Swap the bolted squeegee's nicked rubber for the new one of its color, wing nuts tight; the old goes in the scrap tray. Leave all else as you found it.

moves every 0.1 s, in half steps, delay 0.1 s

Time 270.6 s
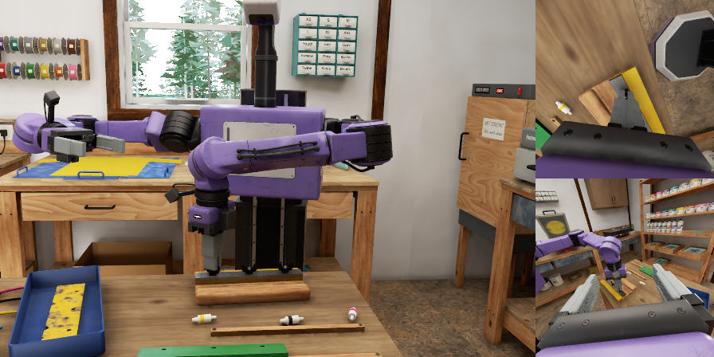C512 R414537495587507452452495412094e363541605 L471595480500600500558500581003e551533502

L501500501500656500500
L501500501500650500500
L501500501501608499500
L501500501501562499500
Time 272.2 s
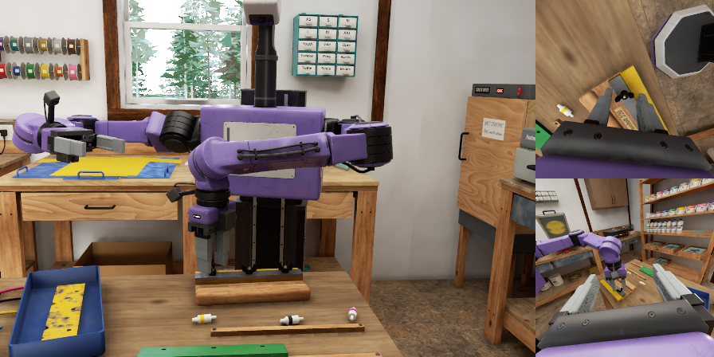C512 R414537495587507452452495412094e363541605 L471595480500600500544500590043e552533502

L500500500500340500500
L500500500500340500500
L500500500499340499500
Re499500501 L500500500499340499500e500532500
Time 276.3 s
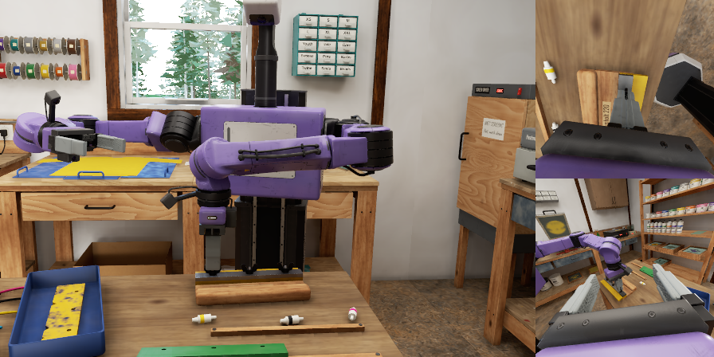C512 R415537496587507452452495412094e363541605 L471595480500600499497501600003e552535502

L499522501501524499500
L500502497500496500500
hold
hold
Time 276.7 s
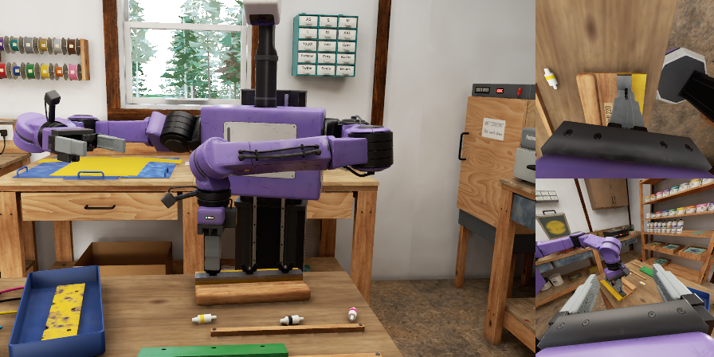C512 R415537495587507452452495412094e363541605 L471595480500600499503501600003e552536502

hold
hold
L499502499500498500519
L500498500
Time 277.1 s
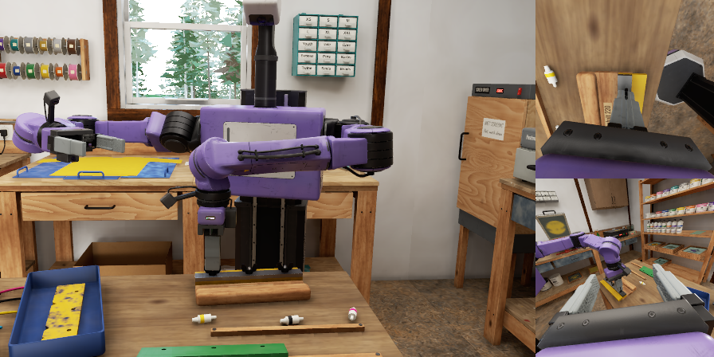C512 R414537495587507452452495412094e363541605 L471595480500600499500501600003e552536502

L500480500501496501500
L500456503500492506540
L503436511498472520540
L508426521494448538540
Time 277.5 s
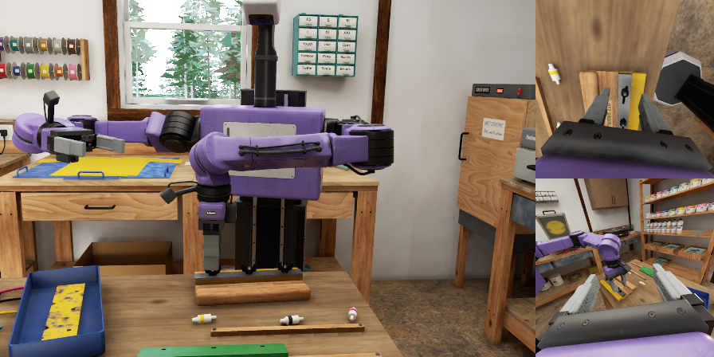C512 R414537495587507452452495412094e363541605 L471591480498600499497501600062e553534502

L513420529486422556532
L519414532476406566500
L522412532466400567500e612532521
L522414529461402562500e583518521
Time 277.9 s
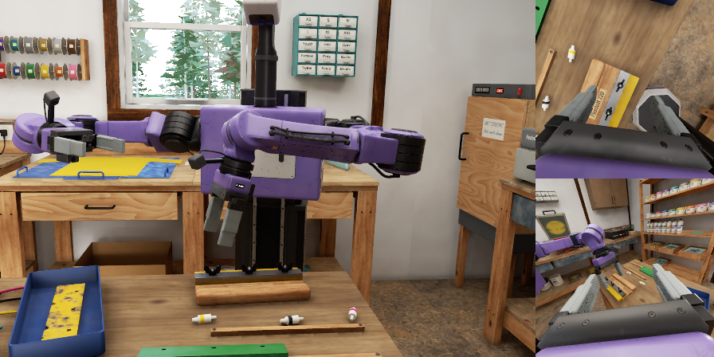C512 R415537495587507452452495412094e363541605 L473578484472595484456502590094e569537503

L519430524462418549500
L516446518470438535500
L510468510481464520500
L506484506490482510500
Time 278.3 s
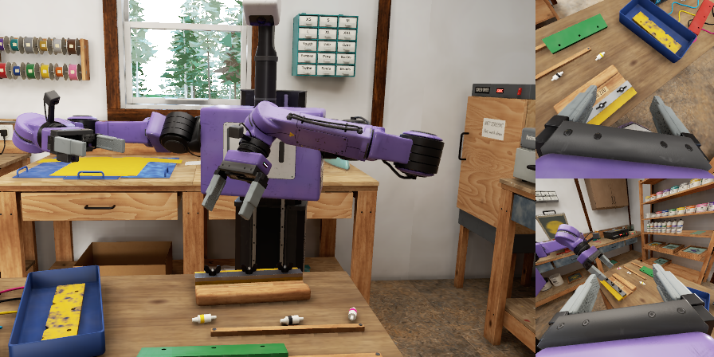C512 R414537495587507452452495412094e363541605 L476567488463579451421501561094e579538506

hold
hold
L500502500
hold
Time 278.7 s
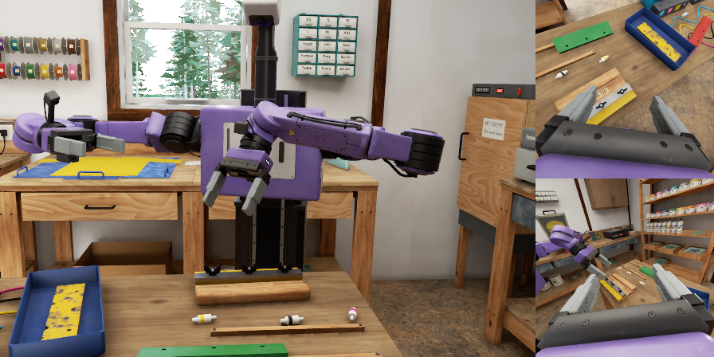C512 R414537495587507452452495412094e363541605 L477566488463576447418500557094e579537506

hold
hold
hold
hold
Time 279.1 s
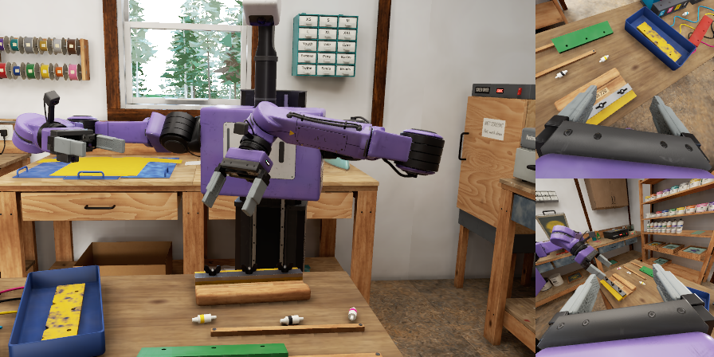C512 R414537495587507452452495412094e363541605 L477566488463576447418500557094e579537506

hold
hold
hold
hold
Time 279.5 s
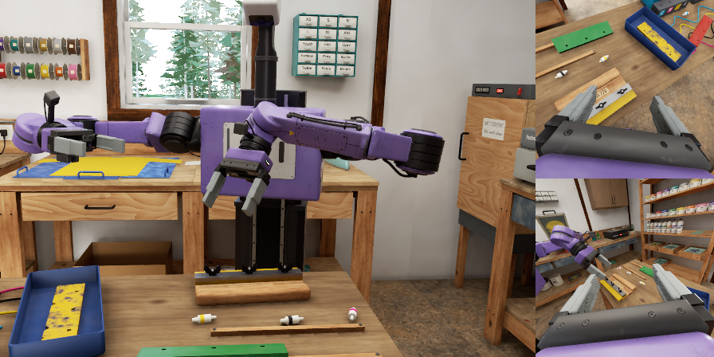C512 R414537495587507452452495412094e363541605 L477566488463576447418500557094e579537506

done
